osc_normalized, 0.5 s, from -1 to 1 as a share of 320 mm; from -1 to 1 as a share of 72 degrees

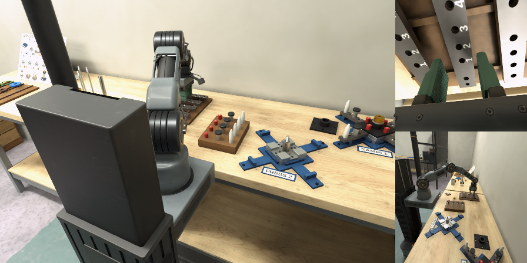R 595 231 916, 0 0 -100, -100 -1 0, 42. Base. Camera -430 -374 1465, 74 40 -54, 45 -89 -5

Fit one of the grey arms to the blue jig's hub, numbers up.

[-0.002, 0.004, -0.048, 0.002, 0.009, 0.000, 0.11, 0.000, 0.000, 0.000]
